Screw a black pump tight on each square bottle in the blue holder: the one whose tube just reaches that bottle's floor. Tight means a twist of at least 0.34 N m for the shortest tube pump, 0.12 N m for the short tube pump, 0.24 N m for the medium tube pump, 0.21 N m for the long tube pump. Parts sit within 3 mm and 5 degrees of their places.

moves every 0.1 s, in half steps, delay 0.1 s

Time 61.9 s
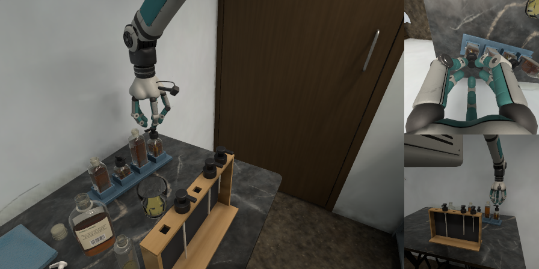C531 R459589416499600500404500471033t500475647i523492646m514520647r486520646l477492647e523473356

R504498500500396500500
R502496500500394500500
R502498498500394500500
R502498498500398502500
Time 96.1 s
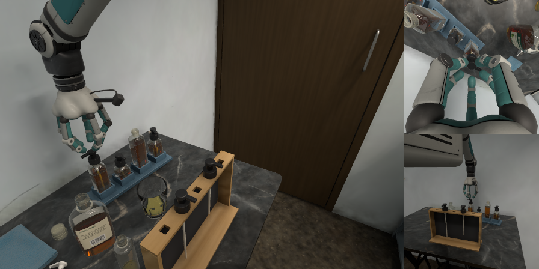C531 R428583374500600500434500425033t500475647i523492647m514520647r486520647l476492647e508471334

R504498500500396500500
R504498500500396500500
R502498500500396500500
R502498500500404502500
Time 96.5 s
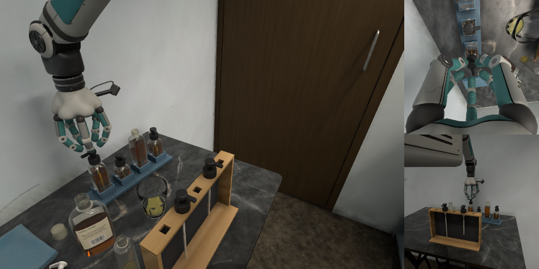C531 R428584374500600500505500400033t500475647i523492647m514520647r486520647l476492647e508471334

R504496500500418502500
R504496500500442500500
R504498500500464500500
R504498500500482500500
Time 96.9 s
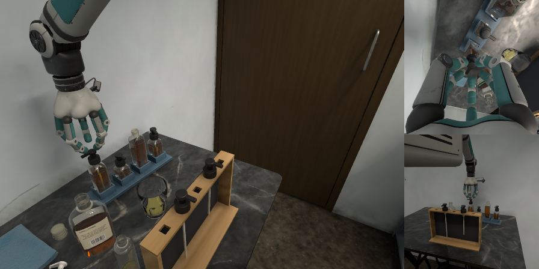C531 R428583374500600500553500415033t500475647i523492647m514520647r486520647l476492647e508471334

hold
hold
hold
R502498500
hold
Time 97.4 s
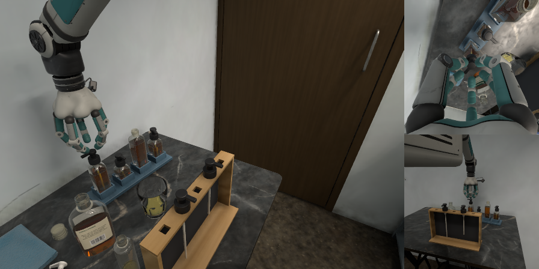C531 R428583374500600500559500419033t500475647i523492647m514520647r486520647l476492647e508471334

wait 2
R504500500
R504504500
R502510500
R502516500
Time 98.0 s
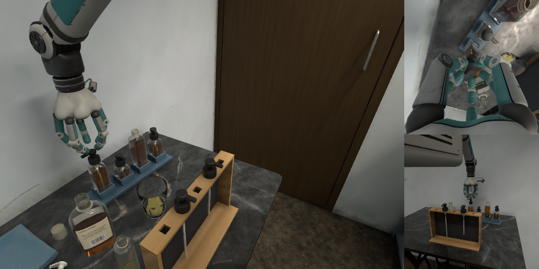C531 R428584374500600500559500419033t500475647i523492647m514520647r486520647l476492647e508471334

R504518500
R504518500
R502512500
R502506500t500502500i498501500m499498500r502498500l502500500
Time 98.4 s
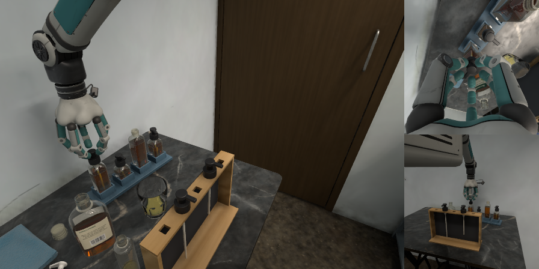C531 R428589374500600500559500419033t500475647i523492647m514520647r486520647l476492647e508476334

Rt500505500i494502500m497496500r504495500l505501500
R504498500t500505500m497496500
Rt500505500i494502500m497495500r504494500l505502500
Rt500505500i494502499m496495500r504494499l505502500
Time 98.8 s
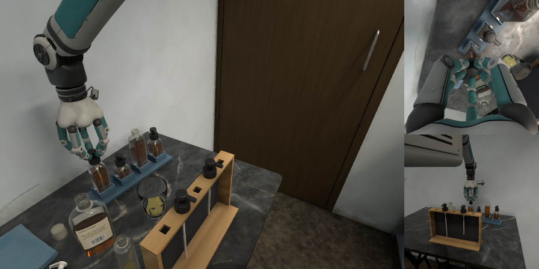C531 R428589374500600500559500419025t500479647i520494647m512517647r489516647l480493647e508476334

Rt500505500i494502500m496495500r502496499l505502500
Rt500501500i499500500m496495500r500499499l505502500
Rt500503498i495502497m497496497r504494496l504502497
Rt500506496i490503494m495492494r507489494l508503495
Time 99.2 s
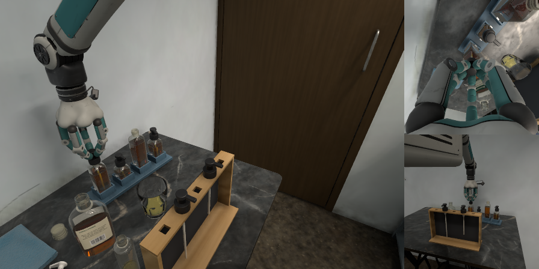C531 R428589374500600500559500419019t500482647i517495648m510514648r490515648l483494648e508476334

Rt500509495i486505492m492489491r509486492l512505492
Ri487504492m493489492
Rt500506497i491503495m495493495r506491495l507504496
Rm496493496
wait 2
R502498502500518500500
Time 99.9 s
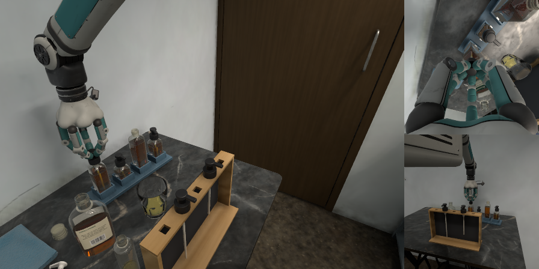C531 R428589374500600500559500419017t500483646i516495647m509513647r491513647l484494646e508476334

R502500500500542500500
R502500500500566502500i490503495m495492495r505490494l508503496
R502502500500584502500t500507497i489504494m493491494r505488494l509503495
R502502500500598500500t500508496i488505493m492490493r506487493l510503494
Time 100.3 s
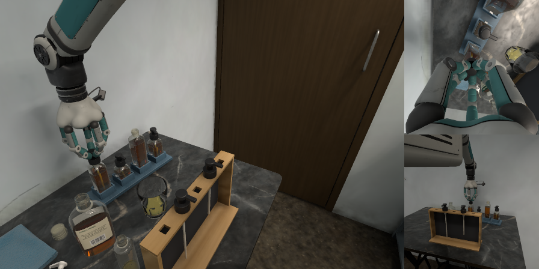C531 R428589374500600500534500406017t500483646i516494647m510513647r492514647l484495646e508476334

R502500500500604500500i487505493
R502500500500608500500l510503494
R502500500500608500500
R502500500498608500500r505487493
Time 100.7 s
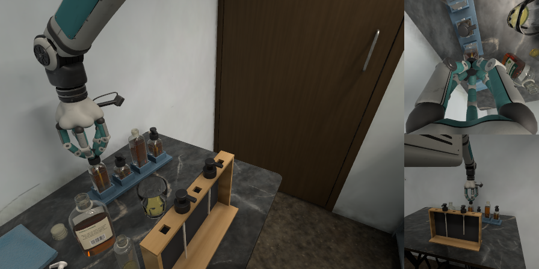C531 R428590374500600500451500413016t500483646i516494647m510512646r492513647l484495646e507476334

R502500502498606500500
R502500502500606500500
R502500502500608500500
R502500502500608500500
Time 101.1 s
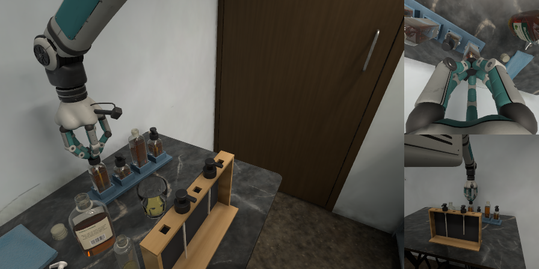C531 R427590374500600500404500473016t500483646i516494647m510512646r492513647l484494646e508477334

R502500502500608500500
R502500502500608500500
R502500502500608502500t500509495i488506493m493491494
R502500502500606502500
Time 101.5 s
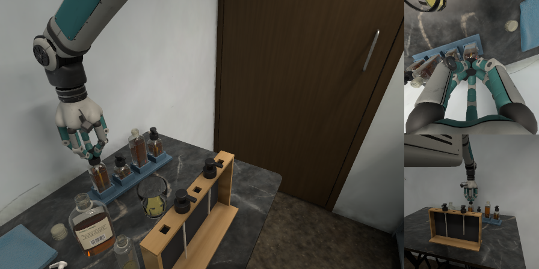C531 R427590374500600500414500551016t500483647i515494647m509512646r492513647l484494646e508477334

R504500502500606500500
R504500502500600500500
R502500500500590500500
R502500500500574502500
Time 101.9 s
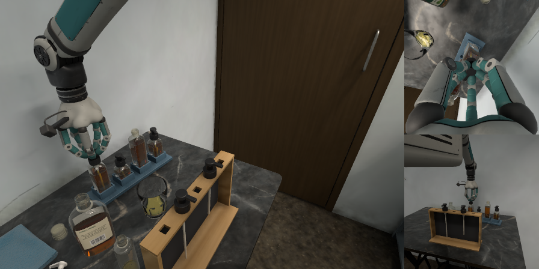C531 R428590374500600500464500593016t500483646i515494647m509512646r491512647l484494646e507477334

R502500500500556502500
R502500500500532500500
hold
hold
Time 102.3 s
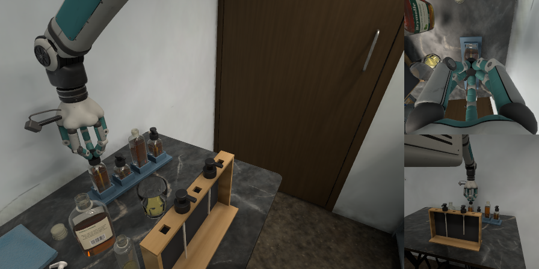C531 R428590374500600500506500600016t500483646i515494647m509512646r491512647l484494646e507478334

R502500502500508502500t500512494i485507491m492488492r508485491l514505492
R504502502500516502500t500520488i474510481m486479483r515476481l525508483
R504502500500528500500t500526482i467513472m481472473r520469471l533511474
R502502500500536500500t500526482i466513472
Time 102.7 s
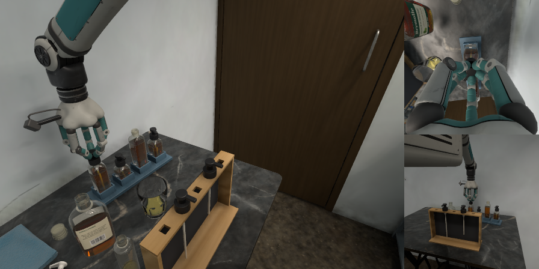C531 R428590374500600500513500599015t500483646i515495646m509512646r491512647l484494646e508477334

R504502500500542500500
R504502500500546502500i467512472
R504502500498548502500
R504502500498548500500
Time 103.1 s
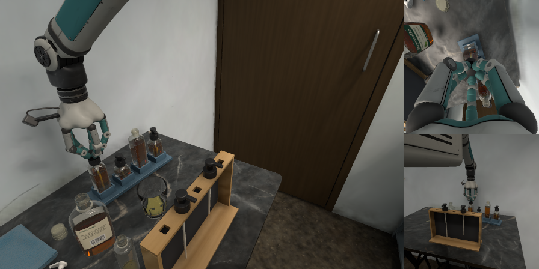C531 R428590374500600500542500591014t500484646i514495646m508511646r492512647l485495646e508477334

R504502500500548500500
R504502500500548500500
R502502500500548500500i467515472m478474474r516467472l532506475
R502502502500550500500
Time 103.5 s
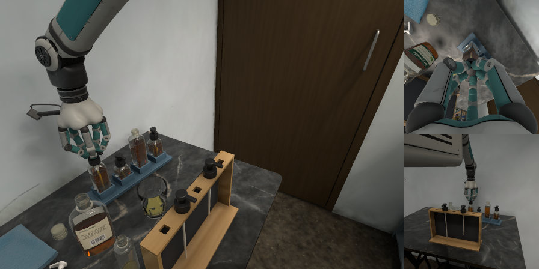C531 R428590374500600500574500567014t500484645i514492646m512509646r496514646l485498645e508477335

R504502502500550500500i468517472m476476474r512465472l533502476
R504502500500548500500i469519472m475477474l533500476
R504502500500546500500i469520472m474478474r509464472l533499476
R504500500500544500500i469521472l534498476
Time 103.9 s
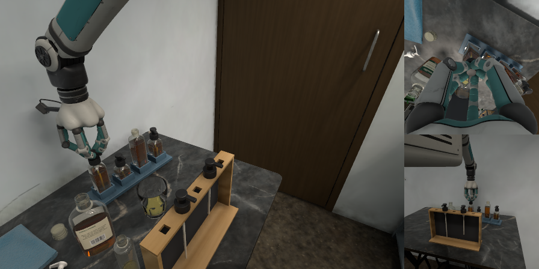C531 R428590374500600500593500538015t500484645i513491646m513508645r498515646l485499645e508477334

R504500500500538500500t501525483i470522472m473479474r507463472l534497476
R504500500500532500500t501525482i470523471l534496475
R504500502500520500500t501525482m472479474r506462472l535495475
Rt501525482i471524471m471480474r504461472l535493474
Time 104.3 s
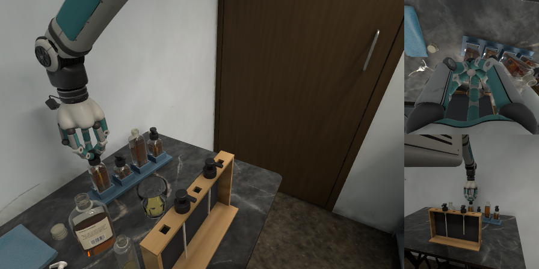C531 R428590374500600500599500514015t500484645i513491646m513507645r499515645l485499645e508477334

R504500502t501525482i471525471m471481474r503461472l535492474
Rt501525482i471526471m471482475r502461472l536491474
R504500502500500500500t501523484i474526474m472484478r500462475l534489477
R502500502500480500500t501518489i481524482m475491485r497469483l527487484
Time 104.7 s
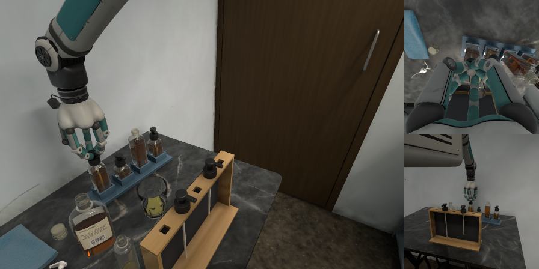C531 R428590374500600500599500514014t500484645i513491646m513507645r499514645l485499645e508477334

R502500502500458500500t502514493i486520488m477496490r496475489l520489490
R502498500500440500500t502511494i489516491m482498492r496479491l516491492
R500498500500432500500t502509495i491513493m486498494r498483493l514494494
R500498498500430500500t501508496i493506496m491498496r500486494l512496495
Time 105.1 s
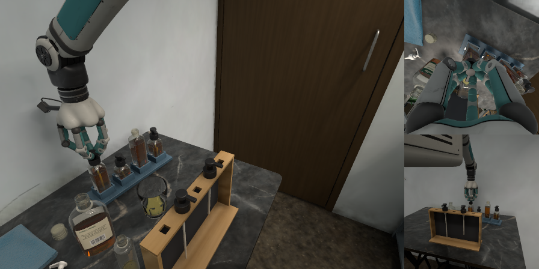C531 R428590374500600500585500553015t500483646i514499645m507512645r491513647l483494646e508477335

R502496498500434500500t501507497i495501498m495498498r502488495l510498496
R502494498500444500500t501506497i496498498m498497498r504490495l509500496
R502492498500456500500t501506497i496496499m500497499r505492495l507503496
R504492498500474502500t501505497i496495499m501496499r507494496l506505497
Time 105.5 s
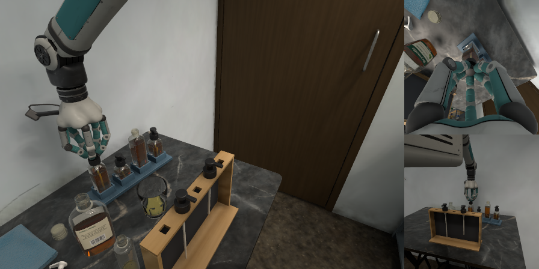C531 R428590374500600500559500581017t500483646i515501645m505514646r488511648l484490647e508477335

R504494498500492502500i496494500m501496499r507495496l505507497
R504496500500514500500t500504498i497495499m501497499l504507497
R502500500500530500500i496495499r504495497
R502502500500532500500
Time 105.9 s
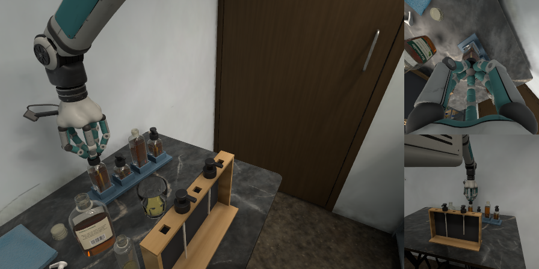C531 R428589374500600500560500580017t500482646i515498646m508513646r490513647l484492647e508476334

R502502500500526500500l504505498
R504500500500514500500
R504500500
R504500500
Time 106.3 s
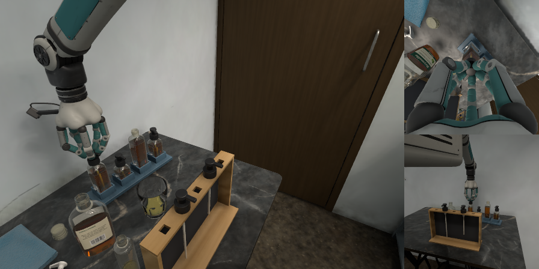C531 R427590374500600500571500570017t500482646i516496647m509513646r491513647l483494647e508477334

hold
Rt500503498i496499498m499499499r501495497l503503498
Rt500501500i499500500m500499500r501498500l501501500
Rt500499500i501500500m500501500r500501500l499500500
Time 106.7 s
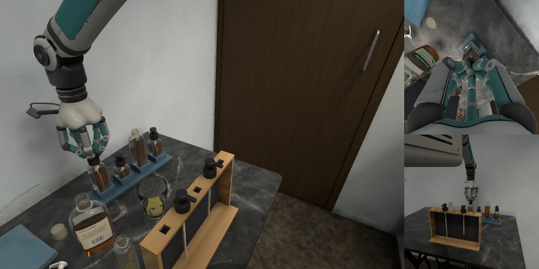C531 R427590374500600500571500570018t500482646i516496647m509513646r491514647l483494647e508477334

hold
Rt500499500i501499500m501501500r499501500l499500500
Rt500499500i501499500m501501500r499501500l499500500
Rt500497500i503498500m502503500r497502500l497499500
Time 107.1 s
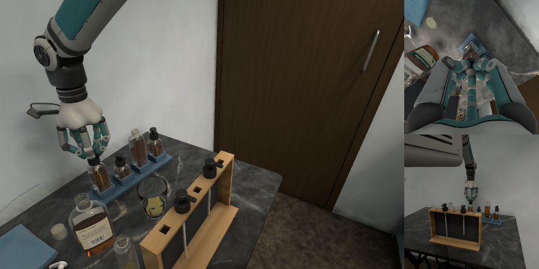C531 R427590374500600500571500570020t500481647i517496647m510514646r491515648l482493647e508477334

Rt500495500i506498500m504505500r495506499l494499500
Rt500496500i505498500r495505499l495499500
Rt500498500r497503499l497500500
hold
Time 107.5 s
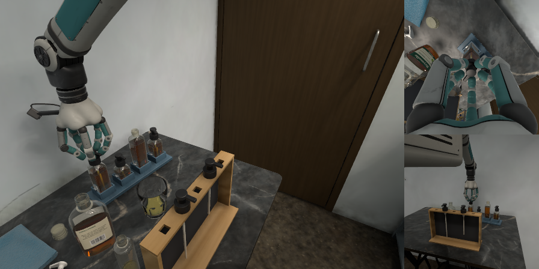C531 R428590374500600500571500570031t500476647i522494647m513518646r486519647l477492647e508477334

hold
R504502500i500499500
R504510500
R502516500
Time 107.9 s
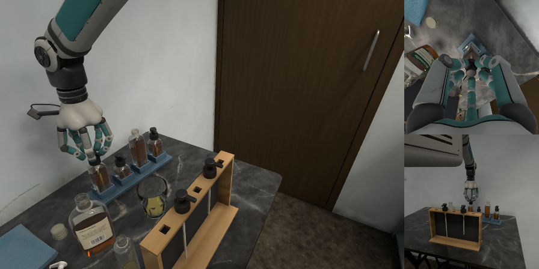C531 R428591374500600500571500570032t500476647i522493647m513519646r486520646l477492647e507477334

R502522500
R504526500
R504524500
R504520500
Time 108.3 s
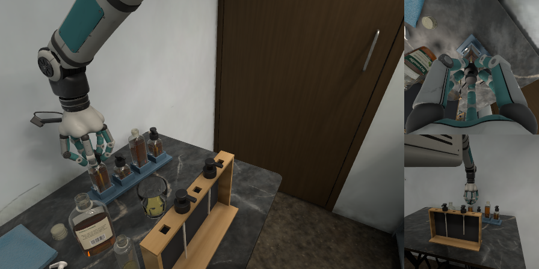C531 R428596374500600500571500570032t500476647i522493647m513519646r486520646l477492647e507482334

hold
R504502500
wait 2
R502502500
R504510500
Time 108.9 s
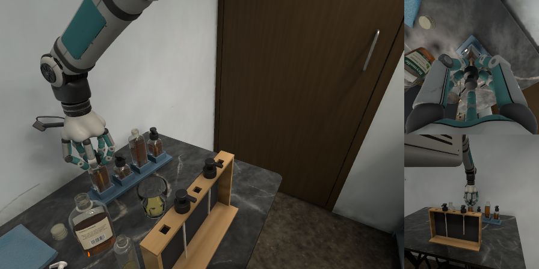C531 R428598374500600500571500570032t500476647i522493647m513519646r486520646l477492647e507485334

R506514500
R506514500r500499500
R506518498l501500500
R506524496r500500502
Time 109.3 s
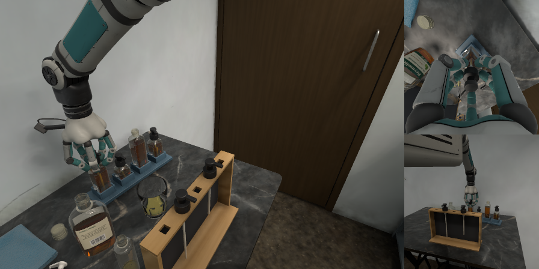C531 R428600374500600500571500570031t500476647i522493647m513519646r486519645l477492647e507487334

R506528496l501501500
R506534496r499501503
R506536496
R506540496t500501500r499501504l501501499
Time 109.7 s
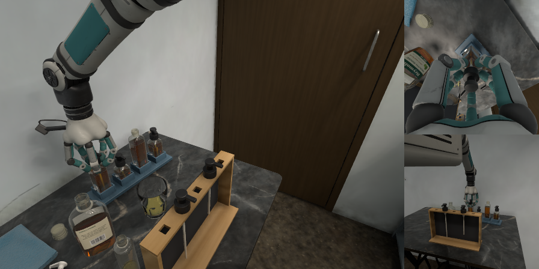C531 R428601374500600501571499570031t500476647i523492647m513519646r487518644l477492647e507489334

R506544496r498502505
R506546496
Ri500501500r498502506
Rr498503506
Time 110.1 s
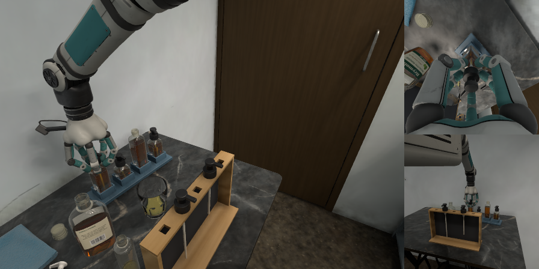C531 R428601374500600501571499570031t500475647i523492647m513519646r487518644l477492647e507490334

Rt500502500r497503507
hold
Rr497504507l502501500
R504538494
R502530496t500503499r496505507
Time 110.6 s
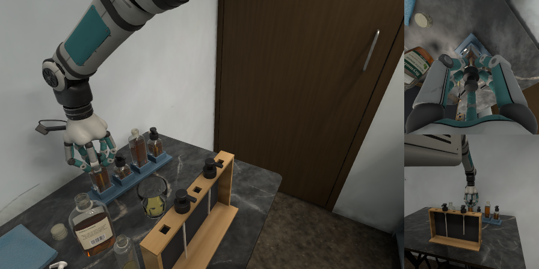C531 R429601374501600501571499570031t500475647i523492647m513519646r487518645l477493647e507490334

R500522498i499501499l501500500
R500512498t500501499i500500499m501501500r494507506l499500500
R498504498t500499499i502499500m502502500r494507504l497499500
R500494500r496504501
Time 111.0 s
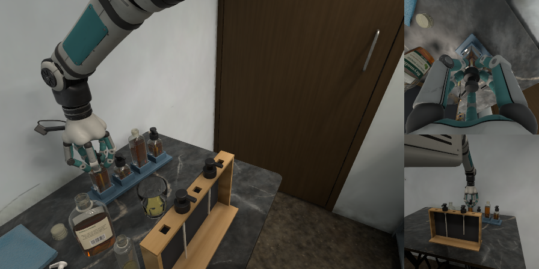C531 R428600374501600500571499570034t500477646i523493646m514520647r484522651l477494647e507488334

R502488500t500498500r497503500l498497500
R504484500t500498500r499501498l499499499
R504476500r502498497l500499500
R504470500r503497496
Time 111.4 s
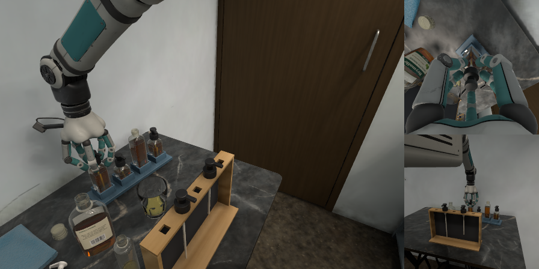C531 R427599374500600500571500570039t500475646i525492647m515521646r481525651l475492647e507485334

R502462500r503497497
R502456500l500501500
R504456500500498500500
R504454500500494500500t500501500i499500500m499499500r501499500l501501500
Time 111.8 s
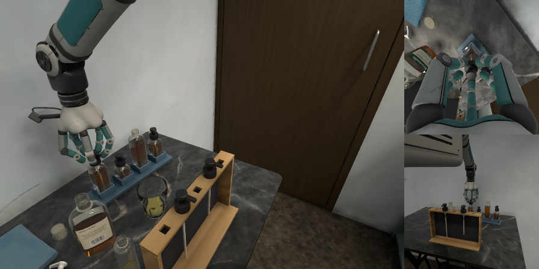C531 R427590374500600500571500570037t500474646i525492647m515521646r485521647l475492647e508476334

R506434500500488500500t500502499i496501498m497497498r503496498l505501498
R512410497500480500500t500509496i485505493m491488493r509488493l515504493
R534402490500472500500t500501500i498500499m499499499r501499499l502500499
R559414479500464500500t500506498i491503496m495493496r505493496l509503496
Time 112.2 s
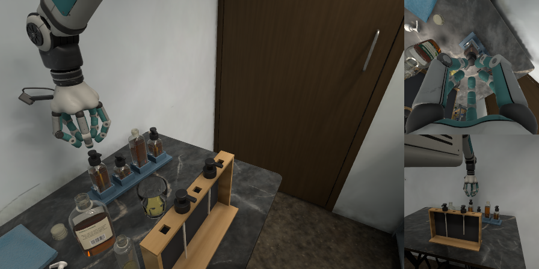C531 R429575374499600500562500578022t500479644i517495643m510515643r490515643l483494643e511459333

R583442470500458500500t500496503i508497504m505506504r495506504l493498504
R598472465498452498500r496505503
R608492461498448498500
R612498458500444498500i503499501l496499501
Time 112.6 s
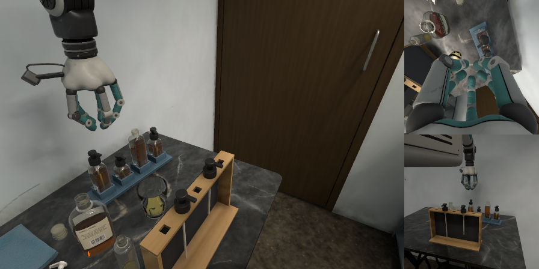C531 R444565368499600500538500592028t500477646i520493645m513517645r487517645l480493645e518441330

R616500456500442498500
R618500456500442498500
R618502456500446500500
R616502456500452500500
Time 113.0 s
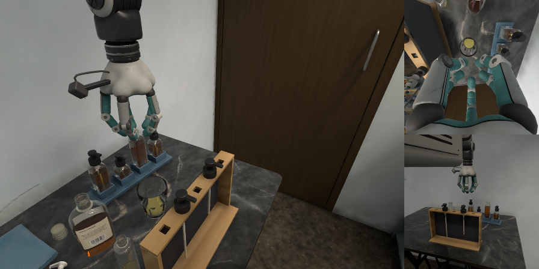C531 R468565359499600500496500600033t500476647i523492646m515520646r485520646l477492646e528425326

R616502458500462498500
R614502458500470498500
R598506463498478498500
R581510470498484498500
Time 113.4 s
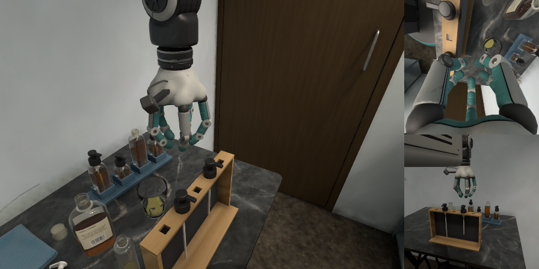C531 R492565349499600501467499594033t500476647i523492646m515520646r485520646l476492646e538415323

R553518481
R532522490
R516516495500500500500
hold
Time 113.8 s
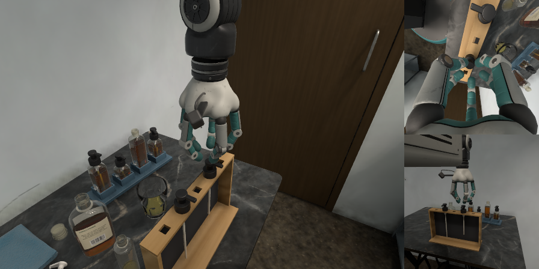C531 R505569345500600500460500592033t500476647i523492646m515520646r485520646l476492646e541414323

hold
hold
hold
hold
hold
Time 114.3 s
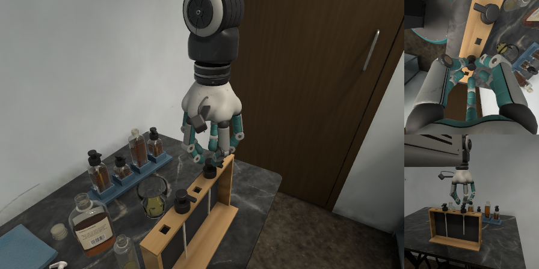C531 R505570344499600500460500592033t500476647i523492646m515520646r485520646l476492646e541414323

R502500500
hold
R502500502
R502500502
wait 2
R502510502
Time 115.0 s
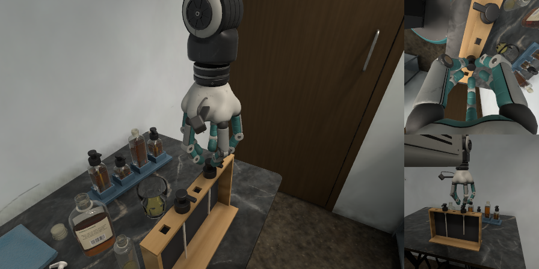C531 R505570345499600500460500592033t500476647i523492646m515520646r485520646l476492646e540414323

R504520504
R504524504
R504520502t500503499i499501500m499499500r500499500l501500500
R502510500t500506499i496502500m497496500r502497500l504501500
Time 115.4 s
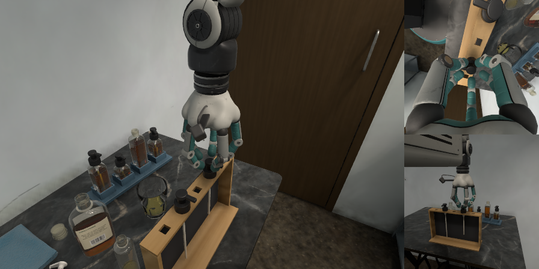C531 R505574345500600500460500592033t500476647i523492646m515520646r485520646l476492646e538417325

R502502500t500505500
Rt500504500i496501500m497496500r503497500l504502500
Rt500504500i495501500m497496500r503497500l505502500
Rt500505500m497496500r503497500
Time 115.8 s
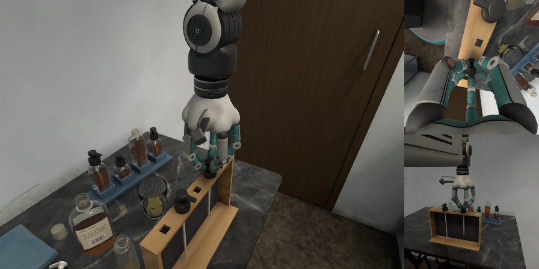C531 R505575345499600500460500592024t500481646i519494647m512516647r488517646l480494647e537418326

Rt500502500i495501500m497496500r503496500
Rt500499500i495502500m500500499r503496500l500499499
Rt500501499i499501500m498498499r500499500l502500499
Rt500510495i490504493m492489493r507491493l513504493
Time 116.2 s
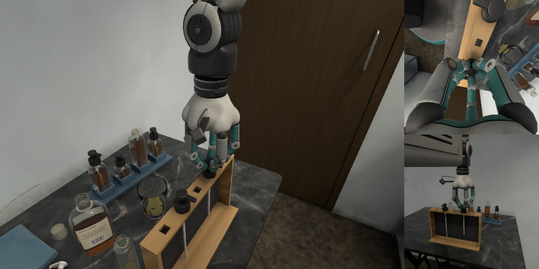C531 R505575345499600500460500592020t500482647i516495648m511514647r489514647l481494647e537417326

Rt500518490i479507485m486481486r513483486l523507486
Rt500522486i473509479m482476479r518477479l529509480
Rt500521487i474509481m483476480
Rt500518489i478508484m485479483r515480483l524507484
